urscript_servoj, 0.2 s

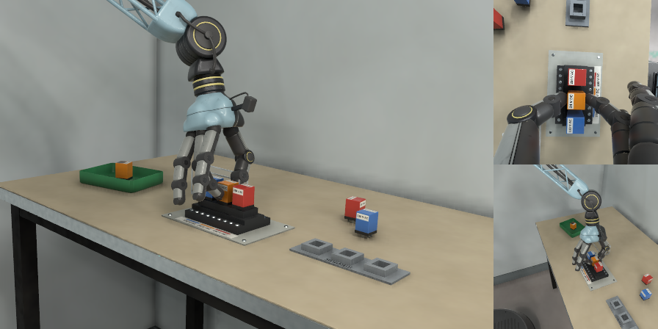R joints -48 56 -58 105 37 46 156, 700 3 71, -2 -33 -94, -100 -3 3, 28, tips 0 -26 175, 30 100 175, 0 25 178, -30 94 176. Torso joints 480. Camera -39 -765 347, 70 68 -21, 70 -71 4
servoj([-0.8463, 0.9778, -1.0062, 1.8369, 0.6407, 0.8086, 2.7186])
rq_move(208)
set_thumb([0.000, -0.026, 0.175])
set_index([0.030, 0.100, 0.175])
set_middle([0.000, 0.025, 0.178])
set_ring([-0.030, 0.094, 0.176])
set_torso([0.480])

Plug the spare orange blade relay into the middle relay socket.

servoj([-0.8473, 0.9764, -1.0072, 1.8372, 0.6398, 0.8094, 2.7187])
rq_move(181)
set_thumb([0.000, -0.037, 0.176])
set_index([0.030, 0.113, 0.167])
set_middle([0.000, 0.035, 0.178])
set_ring([-0.030, 0.111, 0.167])
